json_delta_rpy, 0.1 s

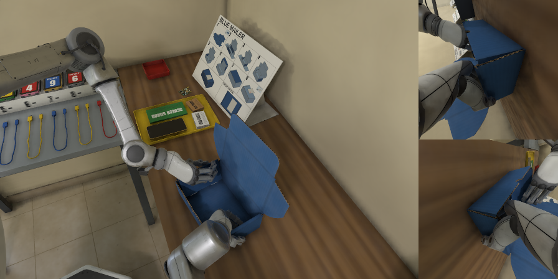R 610 -155 26, 65 -27 -71, 5 95 -32, 13, tips 16 36 133, 24 65 135, 7 65 134, -11 71 131. L 639 67 70, 91 11 -40, -11 99 3, 18, tips 16 -34 134, 25 -67 136, 7 -69 135, -11 -60 130. Base. Camera 372 -407 795, 34 59 -74, 86 -50 -1

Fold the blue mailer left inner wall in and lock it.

{"right": {"grip": 0.00}, "left": {"grip": 0.01, "index": {"index_x": 0.2, "index_y": -0.6, "index_z": 1.0}, "middle": {"middle_x": 0.0, "middle_y": -2.3, "middle_z": 1.0}}}
